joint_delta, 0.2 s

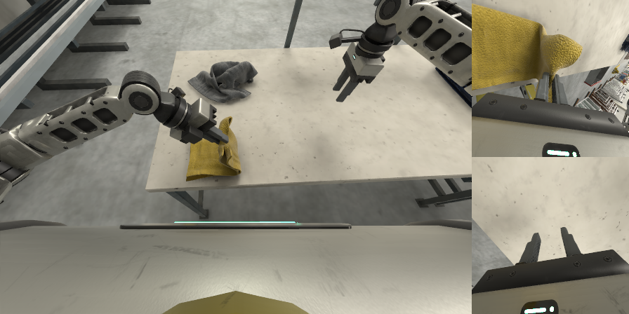R joints 71 49 -66 77 76 -96 -60, 518 -328 932, 0 1 -100, 100 -9 0, 41. L joints 47 46 -61 124 77 -64 69, 348 38 917, 3 -64 -77, 4 -77 64, 8. Torso joints 421. Base. Head 0 62. Camera 104 0 1275, 47 0 -88, 0 -100 0

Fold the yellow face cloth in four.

L446548524495553574415498 B500500500
